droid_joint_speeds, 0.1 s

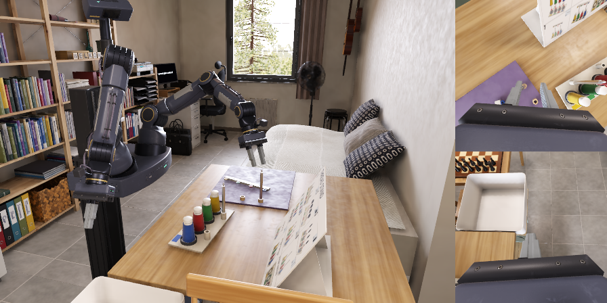R joints -11 26 -76 131 5 -5 26, 227 -543 955, 6 -53 -85, -99 -10 0, 0. L joints -4 59 31 67 -48 48 3, 646 -26 1014, 34 -29 -90, -65 -76 0, 38. Torso joints 575. Base. Camera 866 -1249 1465, -26 91 -31, 96 28 0

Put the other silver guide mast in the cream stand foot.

[-0.01, 0.00, -0.01, 0.00, 0.00, 0.00, 0.00, 1.00, 0.14, 0.03, 0.05, -0.04, 0.02, -0.05, -0.24, 0.66, 0.000, 0.000, 0.000, 0.00]
